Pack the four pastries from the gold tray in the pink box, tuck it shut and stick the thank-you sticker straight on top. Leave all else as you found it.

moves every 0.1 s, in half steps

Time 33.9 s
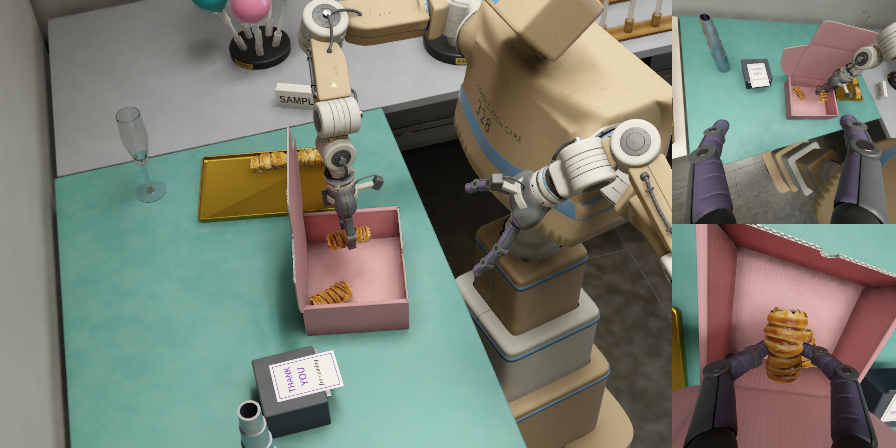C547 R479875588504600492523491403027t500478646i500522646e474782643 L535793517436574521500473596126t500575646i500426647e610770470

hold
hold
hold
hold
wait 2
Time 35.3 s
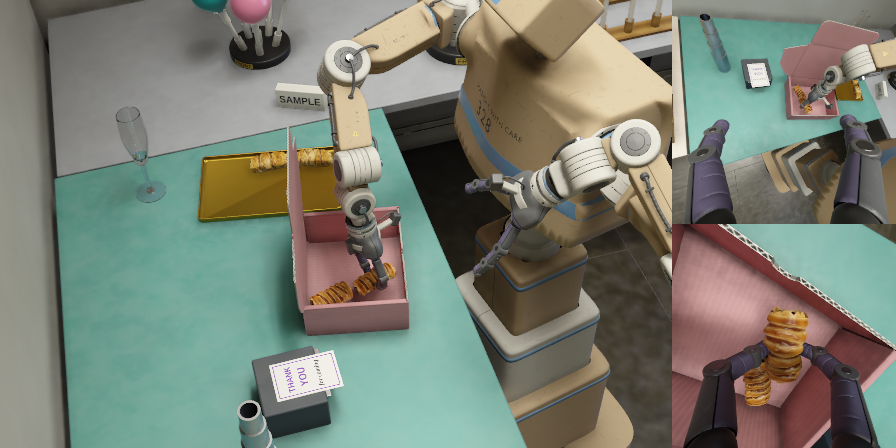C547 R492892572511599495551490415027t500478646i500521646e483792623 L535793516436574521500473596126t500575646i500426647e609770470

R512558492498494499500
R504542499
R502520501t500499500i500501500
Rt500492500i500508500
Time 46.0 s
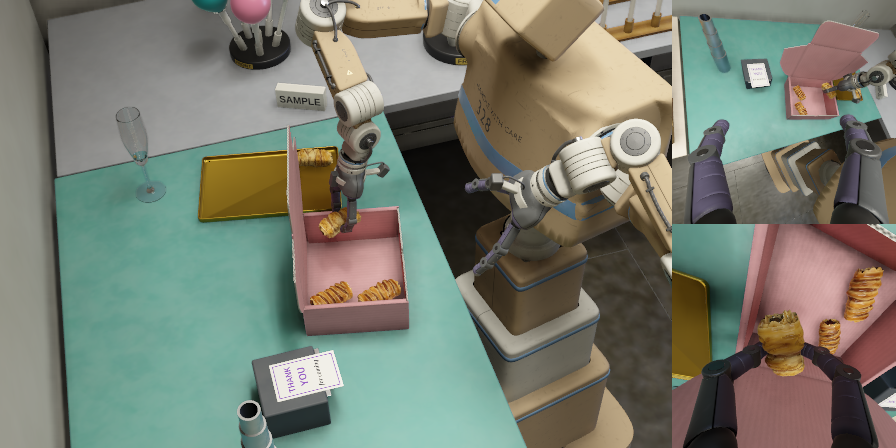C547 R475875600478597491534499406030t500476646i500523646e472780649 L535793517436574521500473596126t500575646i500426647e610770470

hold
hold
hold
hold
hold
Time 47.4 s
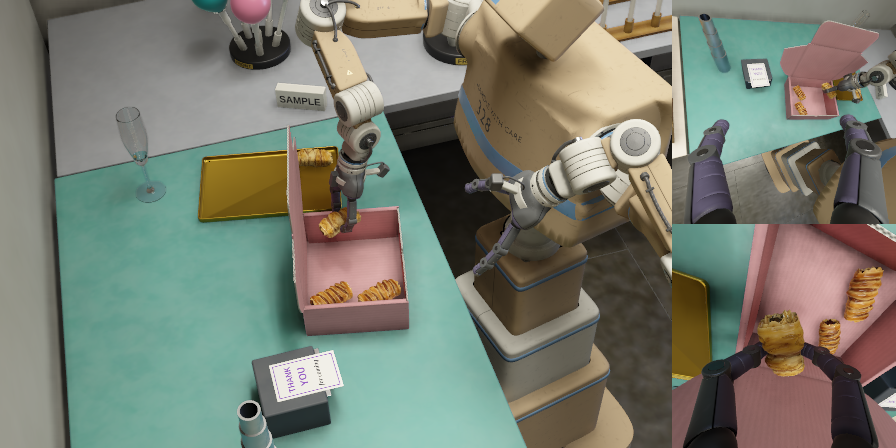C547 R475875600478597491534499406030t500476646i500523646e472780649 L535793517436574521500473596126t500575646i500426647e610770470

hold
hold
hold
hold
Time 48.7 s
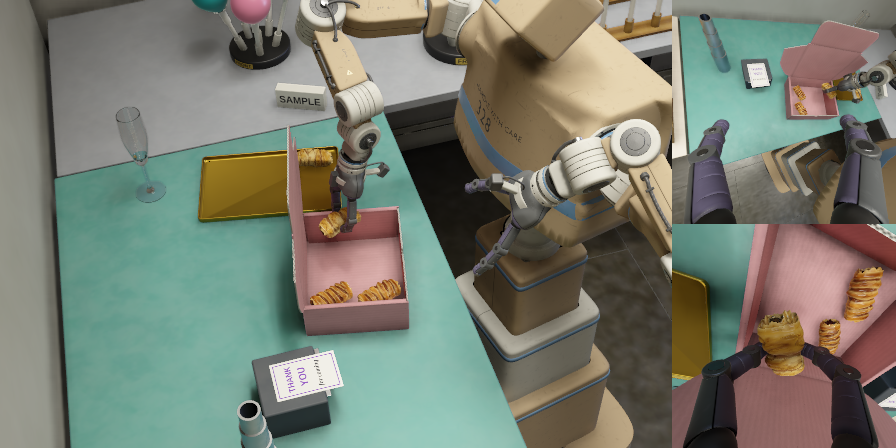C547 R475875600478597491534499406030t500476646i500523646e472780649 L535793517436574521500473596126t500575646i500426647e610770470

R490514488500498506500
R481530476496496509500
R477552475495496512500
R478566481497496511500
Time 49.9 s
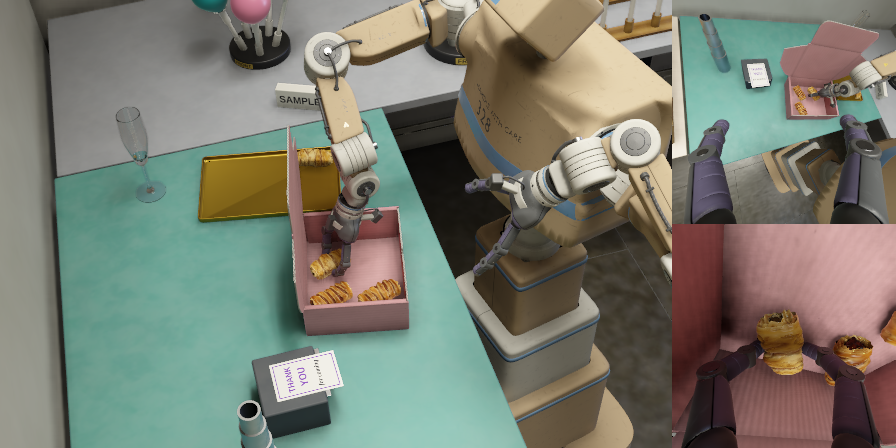C547 R468900593468594487537500407044t500469646i500529646e474799641 L535793517436574521500473596126t500575646i500426647e610770470

Ri500507500
Rt500498500
Ri500501500
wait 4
R501498504
hold
hold
hold
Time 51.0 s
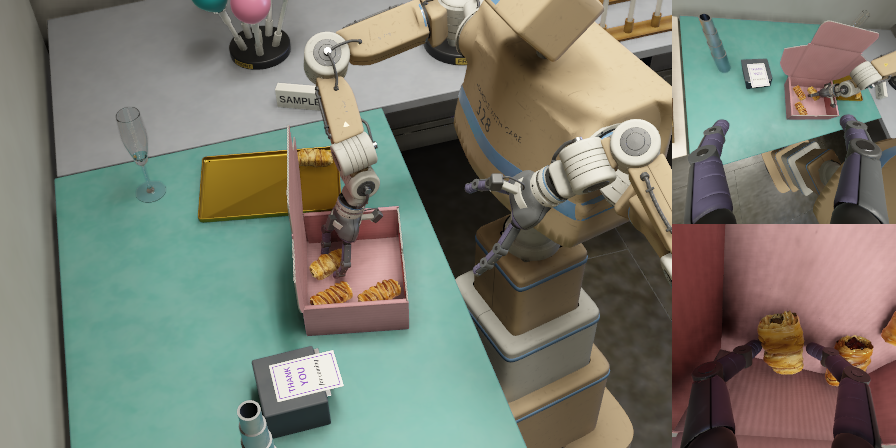C547 R468900593468594487537500407052t500466646i500534646e474799641 L535793517436574521500473596126t500575646i500426647e610770470

R505472505
R508444506500502500500
R511420509502504499500
R508404514501508498500e499430504
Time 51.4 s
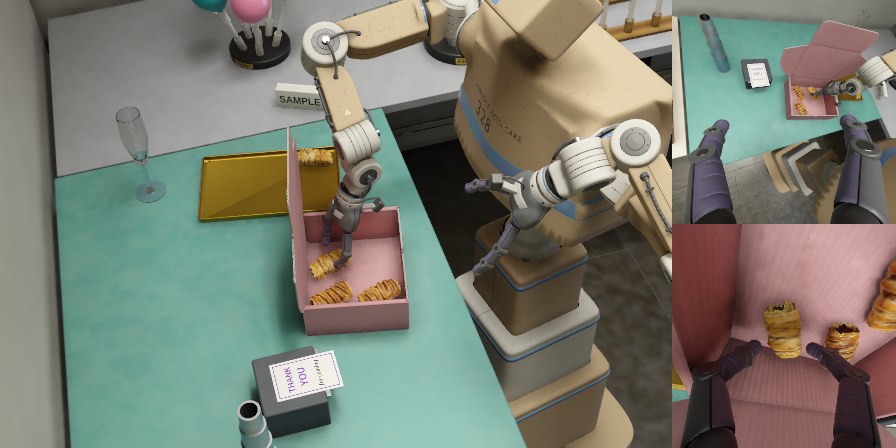C547 R469890594468594488536500407052t500466646i500534646e473793642 L535793517436574521500473596126t500575646i500426647e610770470

R499400527503516495500
R488410547504524493500
R482430571504528491500
R481450590502526491500e496456576
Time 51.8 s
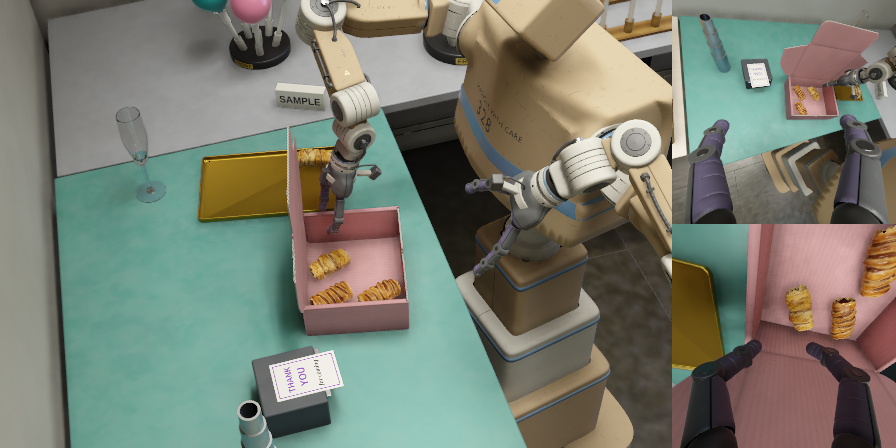C547 R467872604471596494521501402052t500466646i500534646e472779651 L535793516436574521500473596126t500575646i500426647e610770470

R485470602502524491500e500458583
R492484606502522493500t500497500i500503500e503476584
R496494605501520496500e504494590
R496500605501516496500t500497500
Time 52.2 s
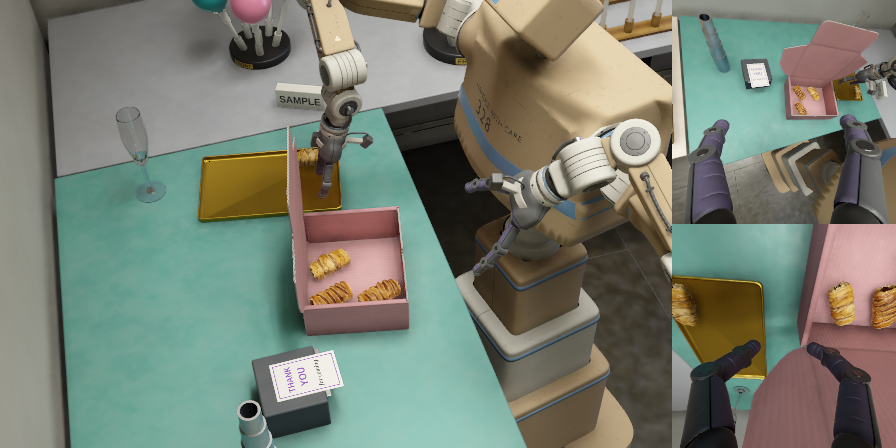C547 R465868626475597499505500400055t500464646i500535646e472773671 L535793517436574521500473596126t500575646i500426647e610770470

R495500609501514498500
R493502610501512498500
R492504606501512498500
R492508606499512498500
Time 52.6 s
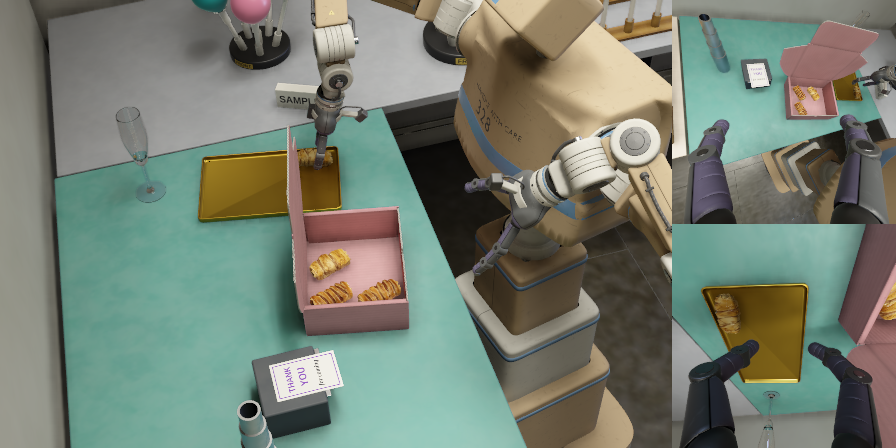C547 R463869649477597501495500400057t500462646i500537646e478777695 L535793517436574521500473596126t500575646i500426647e610770470

R491516604499510498500
R490526600501510498500e552534583
R490544586501508498500e544542562
R491560571500506500500e536554548
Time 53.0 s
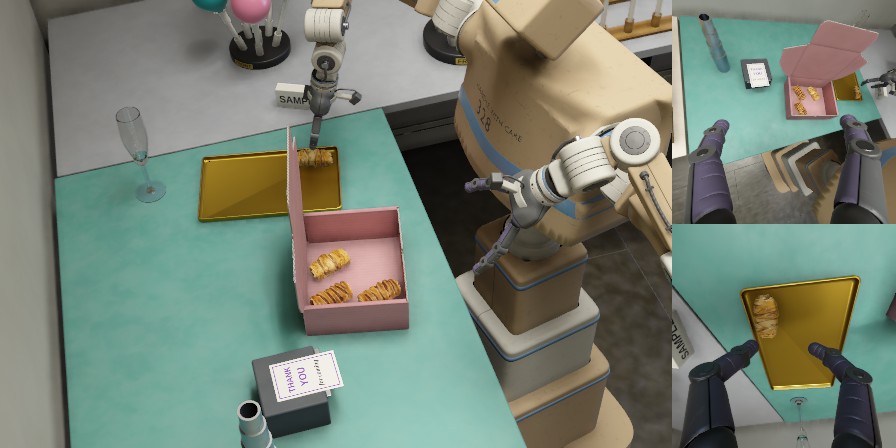C547 R460875670480598502488500401057t500462646i500537646e489785714 L535793517436574521500473596126t500575646i500426647e610770470

R493558543501504502500e519540524
R496548524e506528507 Le500500500
R500524506e498514501
Re498502499
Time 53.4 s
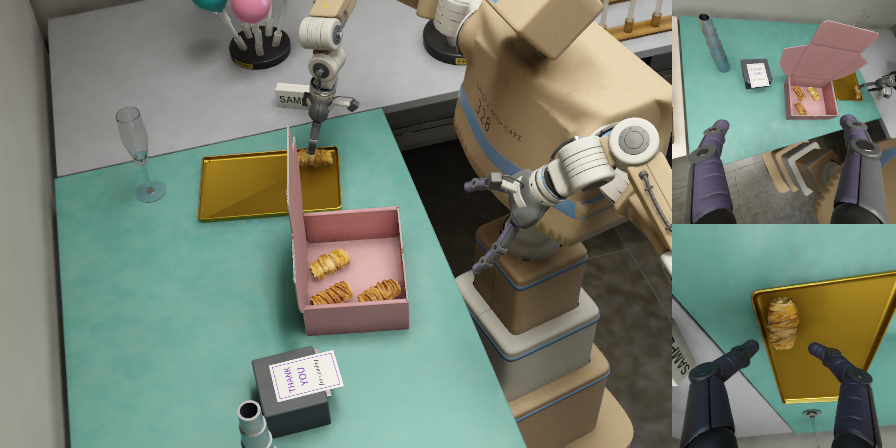C547 R459886676479598503487500401057t500462646i500537646e492792718 L535793517436574521500473596126t500575646i500426647e610770470

R504498499500500500500
hold
R502500499
R499514502t500503500i500496500
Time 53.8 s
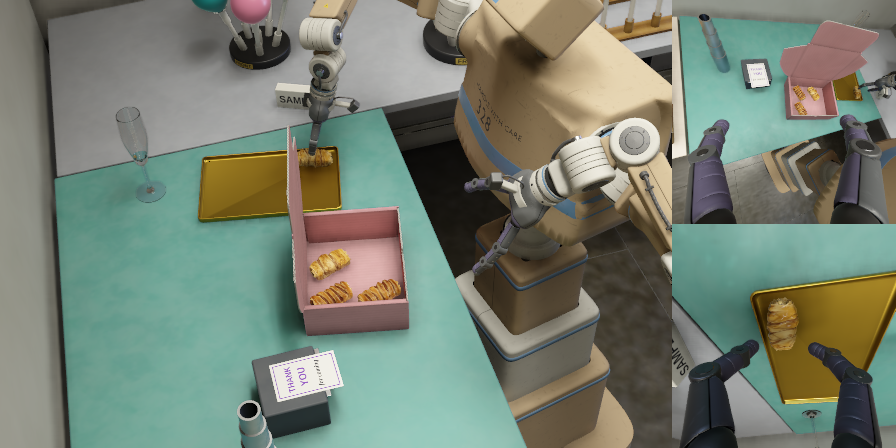C547 R459886676479598503487500401057t500462646i500537646e492792717 L535793517436574521500473596126t500575646i500426647e610770470

R498532507500498500500t500504500
R498540507t500503500i500496500
R497538503t500502500
R500534500t500503500i500496500
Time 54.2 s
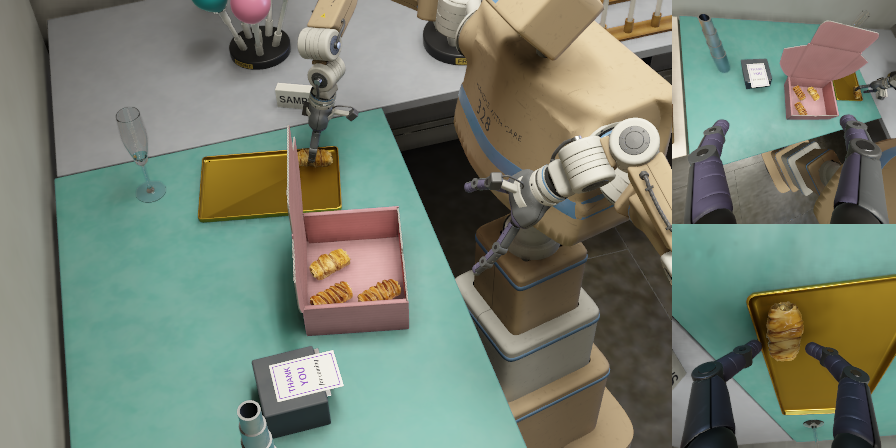C547 R458894677480598503488500401051t500466646i500533646e490794716 L535793517436574521500473596126t500575646i500426647e610770470

R501526498t500501500i500499500e496522493
R502516493
R501506489i500501500
R501502487500498500500i500501500
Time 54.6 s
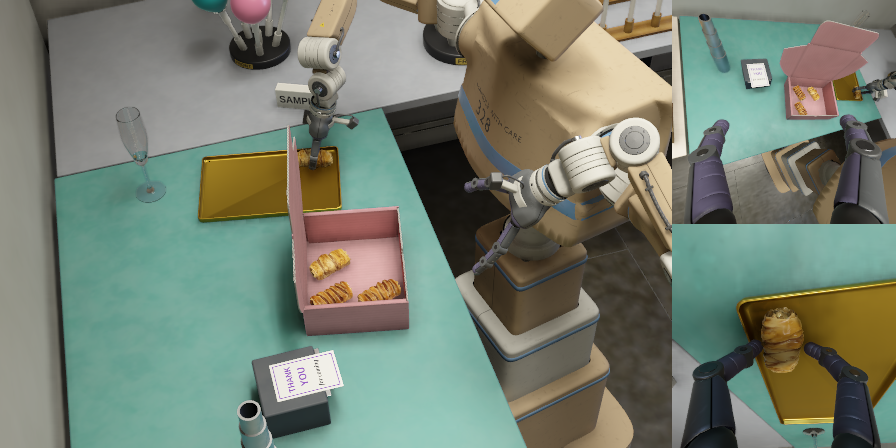C547 R458899676479598503488500401048t500467646i500532646e489797714 L535793517436574521500473596126t500575646i500426647e610770470

R501502489
R500506494
R501508498
R502504499
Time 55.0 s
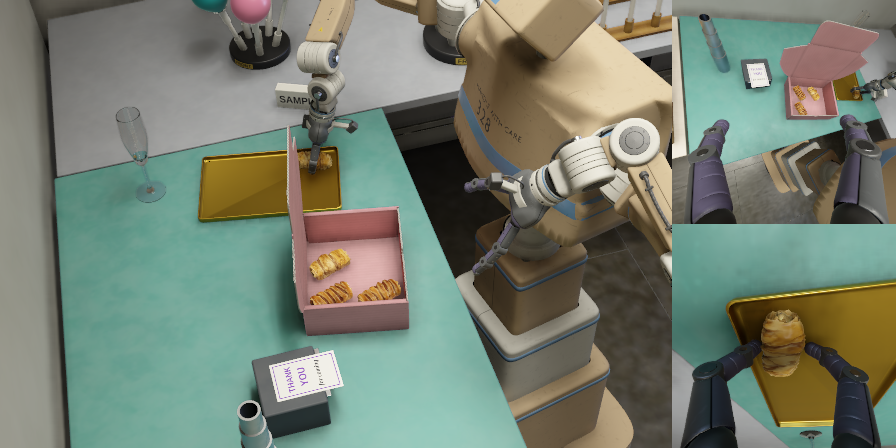C547 R458901674480598503488500401049t500466646i500532646e487798712 L535793517436574521500473596126t500575646i500426647e610770470

hold
Rt500506500i500495500
Rt500510500
Rt500505500
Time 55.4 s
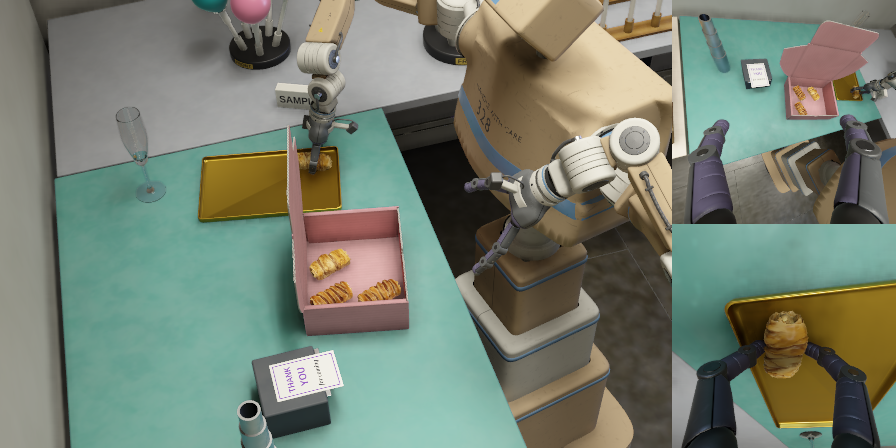C547 R458901674480598503488500401040t500473646i500529646e487798712 L535793517436574521500473596126t500575646i500426647e610770470

Rt500505500i500495500
Rt500504500
Ri500495500
Ri500495500
Rt500504499i500496499
Rt500504499i500495499
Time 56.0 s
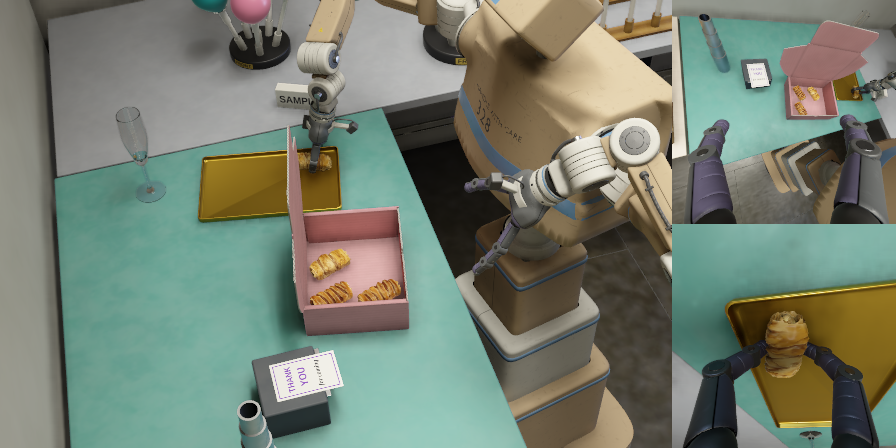C547 R458901674480598503488500401033t500476646i500526647e487798712 L535793517436574521500473596126t500575646i500426647e610770470

Rt500504499
hold
Ri500496499
Rt500503499
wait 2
R504498499
hold
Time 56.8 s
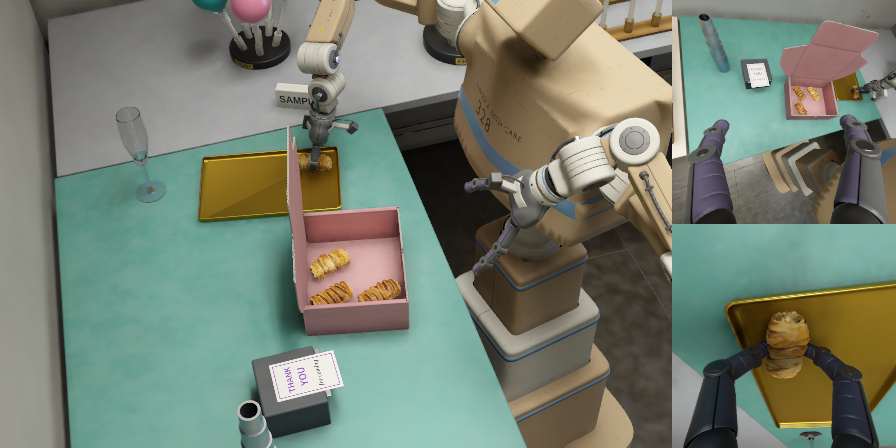C547 R458901674480598503488500401029t500478646i500524646e487798712 L535793517436574521500473596126t500575646i500426647e610770470

hold
R502498499
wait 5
R501476498e499482502
R502452493
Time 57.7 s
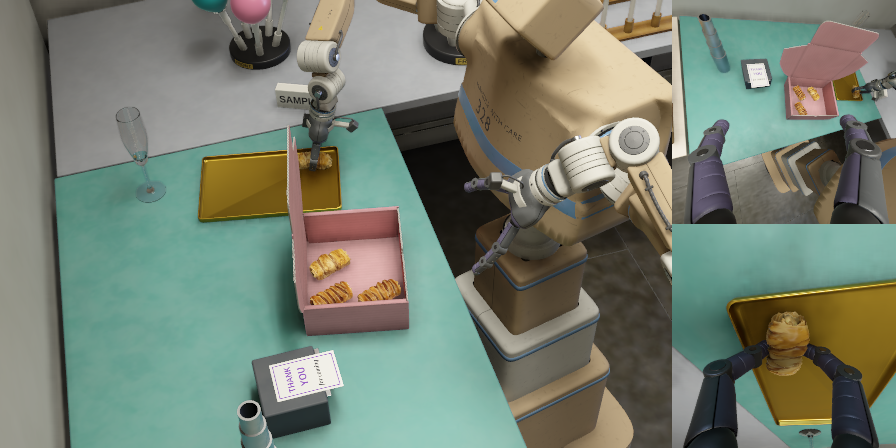C547 R458897673480598503489500401029t500478646i500524646e487797712 L535793517436574521500473596126t500575646i500426647e610770470

R508430477498496501500
R516418460498490501500
R522424436500486500500
R525440416500482500500
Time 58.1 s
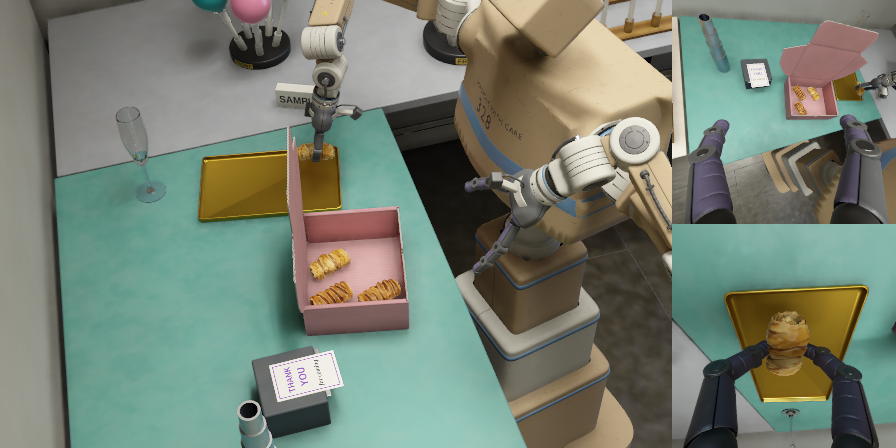C547 R461883663479598500496499400029t500478646i500524646e486791711 L535793517436574521500473596126t500575646i500426647e610769470

R528458405500480500500
R530466398500478500500e446476409
R531470402501478498500e452466401
R532468400501476498500e459456391
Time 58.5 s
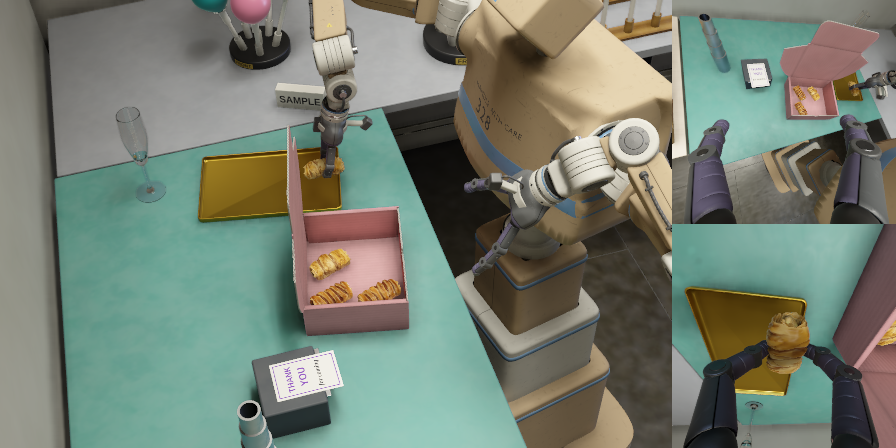C547 R467876642480598497513500401029t500478646i500524646e475786693 L535793517436574521500473596126t500575646i500426647e610769470

R531468400500476500500e471460394
R528468399500476500500e480466398
R528476399499476498500
R532488400498476499500
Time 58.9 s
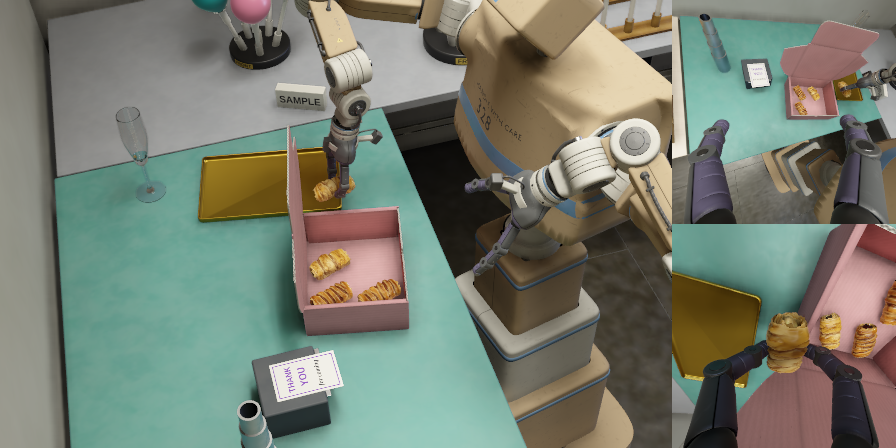C547 R473870620481598494530500405029t500478646i500524646e471778671 L535793517436574521500473596126t500575646i500426647e610769470

R544500405498474501500
R553510415498476501500
R550518434498482501500
R541522453498486501500
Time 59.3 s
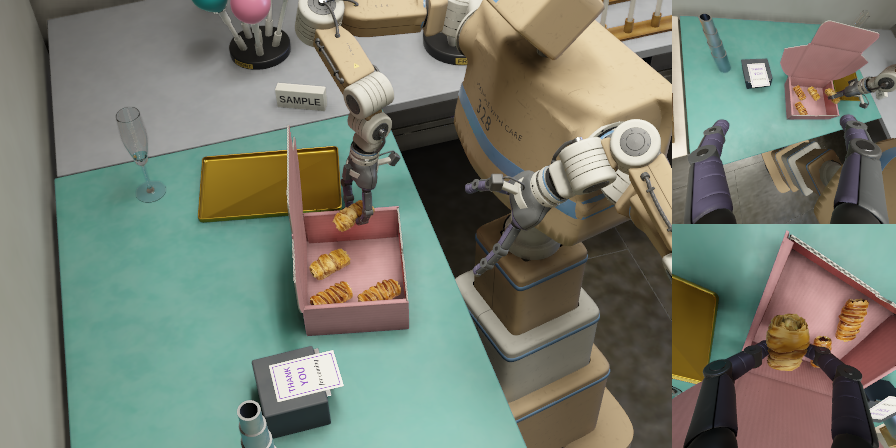C547 R484874602481598491545500411029t500478646i500524646e472781650 L535793516436574521500473596126t500575646i500426647e610769470

R525514477
hold
hold
hold
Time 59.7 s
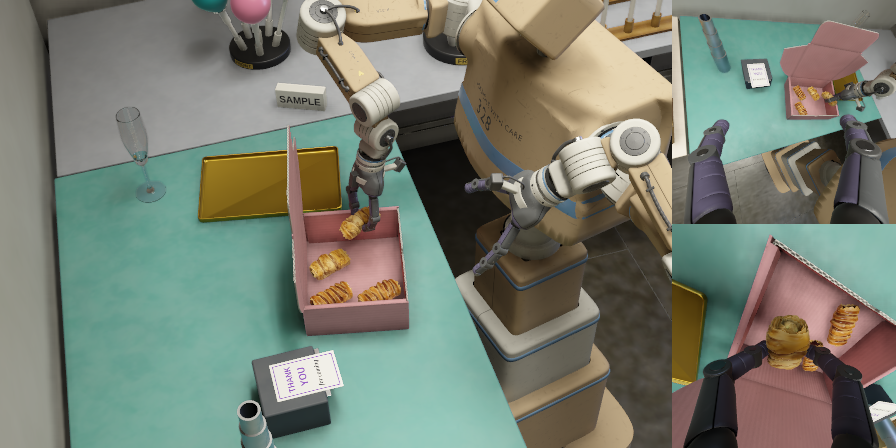C547 R485875600482598490546500411029t500478646i500524646e473782646 L535793517436574521500473596126t500575646i500426647e610769470

R501498502500498500500
hold
hold
hold
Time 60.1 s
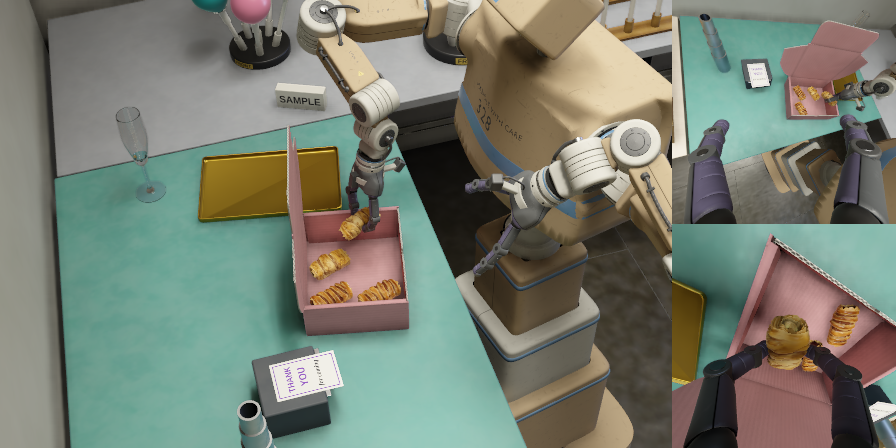C547 R485875600482598490547500412029t500478646i500524646e472782646 L535793516436574521500473596126t500575646i500426647e610769470

hold
hold
hold
hold
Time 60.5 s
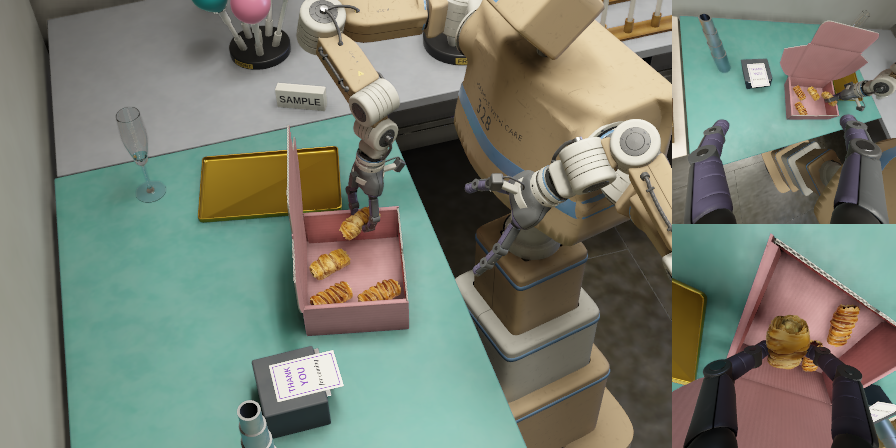C547 R485875600482598490547500412029t500478646i500524646e472782646 L535793517436574521500473596126t500575646i500426647e610769470

hold
R514514492500498500500
R525532479500494500500e508522462
R529552476500492500500e511538456
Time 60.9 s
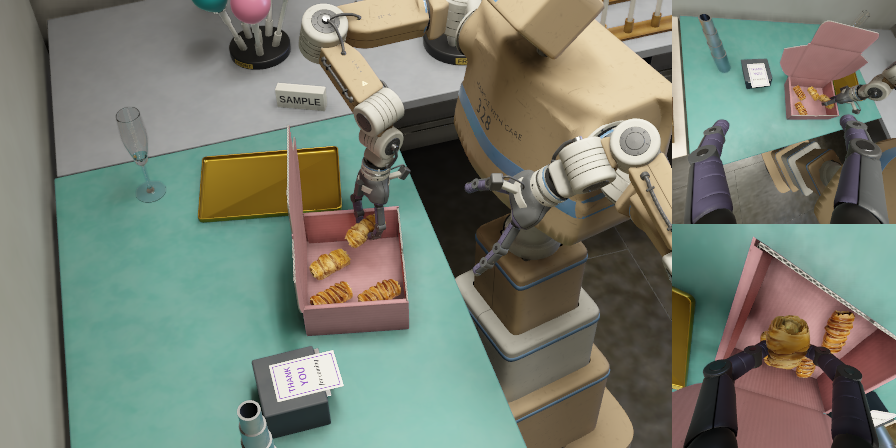C547 R488879598482598490549500413029t500478646i500524646e473785642 L535793517436574521500473596126t500575646i500426647e610769470

R525564479500492500500e511552464 Le498502499
R521572486498494501500e510560475
R514576492e508560483
R506560498
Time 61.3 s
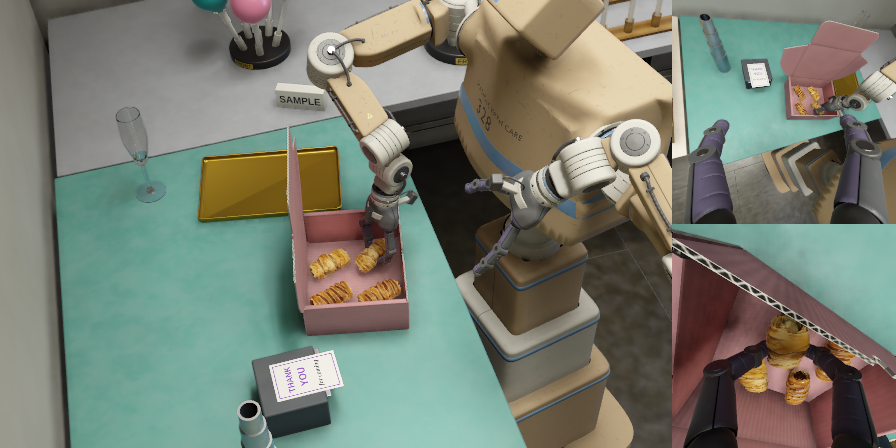C547 R492896594482598489552500415029t500478646i500524646e476797636 L535793517436574521500473596126t500575646i500426647e610769470

R502542501
R502520501t500498500i500501500
R503506503500498500500t500492500i500506500
Rt500488500i500510500
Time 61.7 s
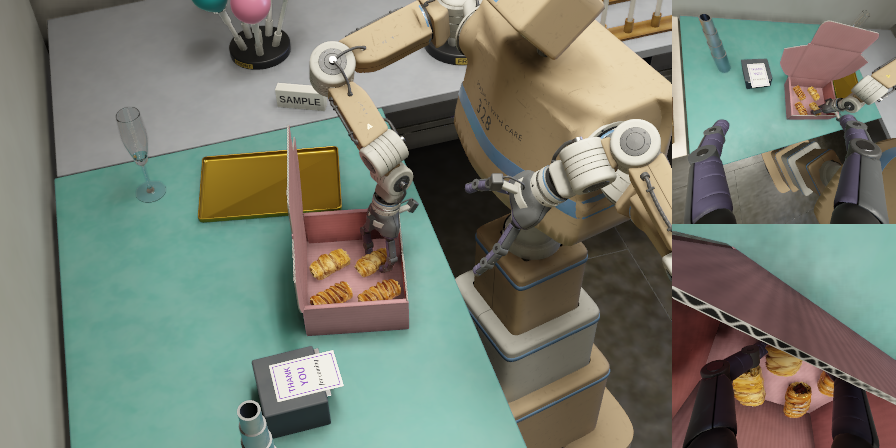C547 R492901594482598489553500415038t500473646i500528646e477802635 L535793517436574521500473596126t500575646i500426647e610769470

Rt500489500i500509500
hold
Rt500498500
Ri500501500
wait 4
R501498504
hold
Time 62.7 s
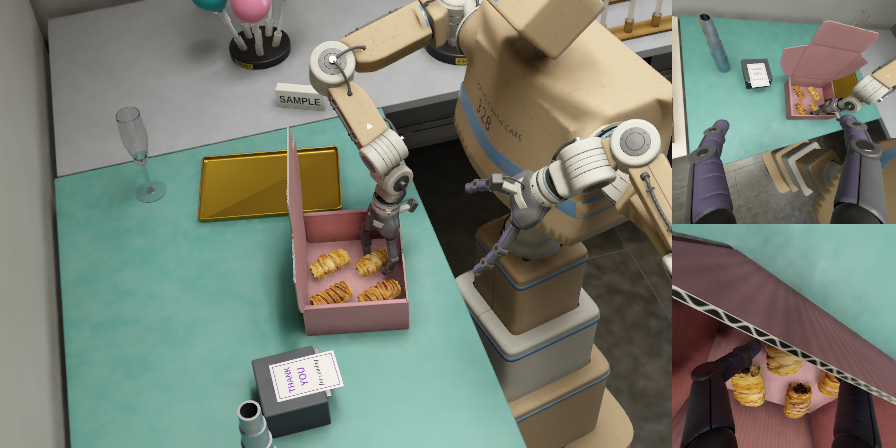C547 R492900594482598489553500415053t500465646i500535646e476801636 L535793517436574521500473596126t500575646i500426647e610769470

hold
hold
R502474506 L483512507512494497500t500488500i500512500
R502450508 L465526508523488494500e495514495
R500438508 L452534507530484490500t500489500i500511500e495512495
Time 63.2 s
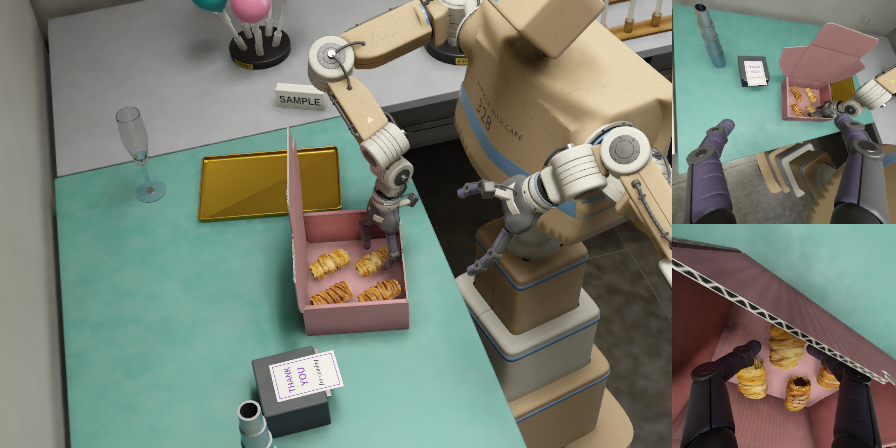C547 R493895594482598489553500415053t500465646i500535646e476798636 L532796517437574524495465593113t500565647i500435647e609771469

R496438509500498500500 L451536503532482489500t500493499i500510499e487512497
R491436513501496498500 L451538503532480487500t500494500i500511500
R486436516501494498500t500505500i500496500 L451536503529480486500t500494500i500511500
R479440520501494496500 L449538502529480484500t500494500i500512500
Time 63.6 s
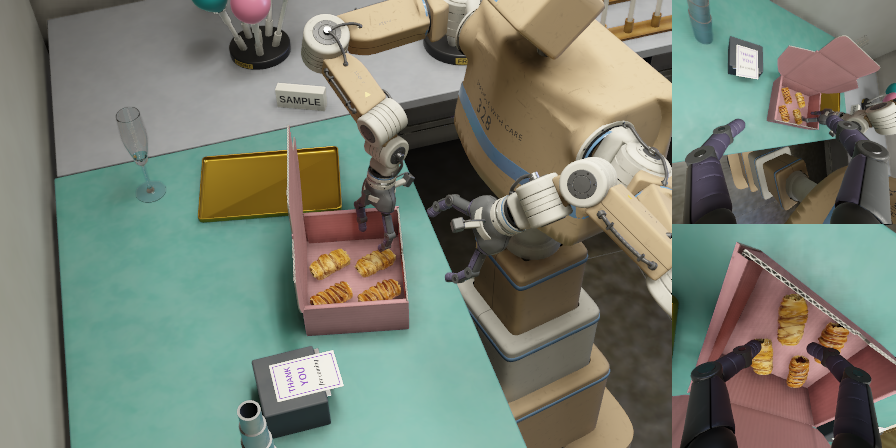C547 R491882596484598489555499417052t500466646i500534646e474788641 L521804517441574533478446581093t500557646i500447647e604773468

R472446526501492496500t500510500i500490500 L449540502528478482500t500493500i500512500
R465454530501488496500t500502500i500497500 L451538503526476480500t500493500i500512500
R463462537500486494500t500502500i500496500 L452538505524478481500t500492500i500512500
R463472546498486494500t500509500i500492500 L454540506521478480500t500492500i500512500
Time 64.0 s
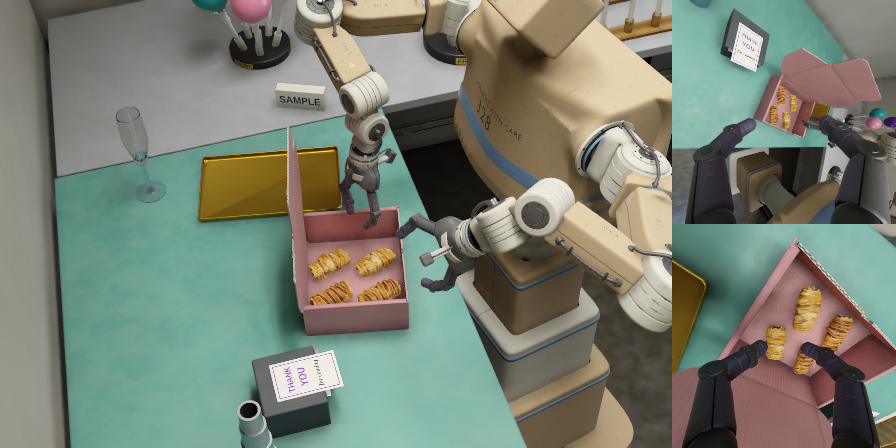C547 R485873601488598488561498421039t500473646i500528646e471781654 L511812517446575538460437566074t500550646i500459647e594777468

R464480551496486495500t500512500i500489500 L454540506521476480500t500492500i500512500
R470490556496486493500i500489500e501496585 L455538508521476480500t500492500i500512500
R473496561496486493500t500502499i500496499 L455540508521476478500t500490500i500512500
R476502563494486493500t500502499i500496499 L457542508519476478500t500488500i500512500
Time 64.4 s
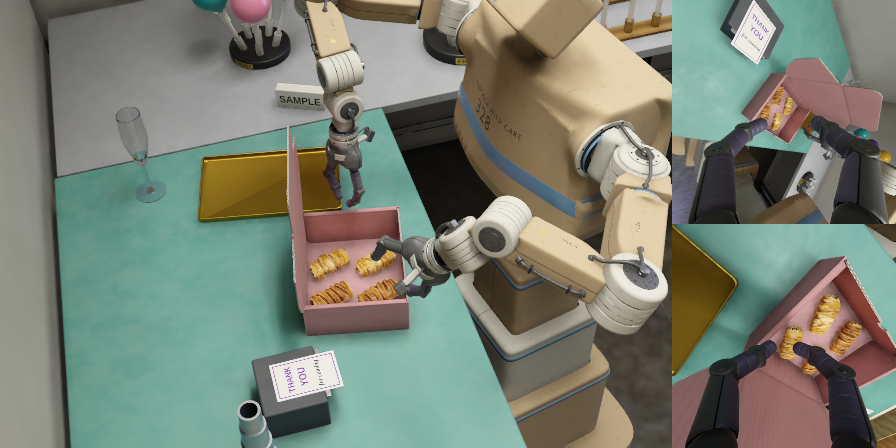C547 R477870612494599484569493428018t500483646i500518646e471780673 L501822518451576542440435547051t500540646i500473647e583780470

R478506562493486496500t500501500i500499500 L457544508519474478500t500488500i500511500
R477510560493486496500t500503500i500497500 L458542507519474478500t500488500i500506500
R475514559493484498500 L460544507517474479500t500487500i500504500
R470516556494484500500t500500501i500499501 L462544506517474479500t500493500
